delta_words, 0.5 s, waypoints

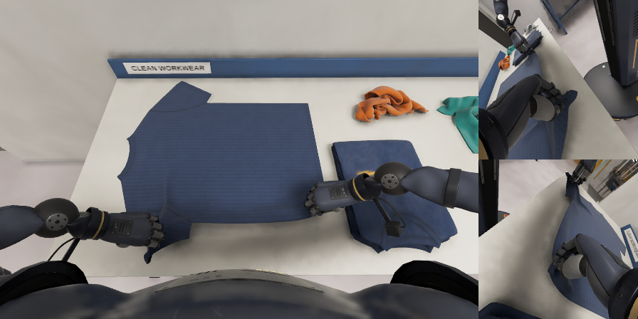R 229 629 186, 0 100 0, -100 0 0, 0, tips 15 49 120, 21 59 125, 4 56 124, -12 52 122, -28 54 109. L -234 605 97, 5 100 0, -100 5 0, 2, tips 16 -44 122, 21 -60 124, 4 -60 124, -13 -58 121, -28 -59 109. Base. Head 0 60. Camera 1470, 0 87 50, 100 0 0

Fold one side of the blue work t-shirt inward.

R right 5 up 20 away 20 tipaway 0t506526483i498478490m501492496r500501500l500500500 L left 2 up 45 away 40 tipaway 0 close 2t501488495i500509497m500503498r500500501l500499500
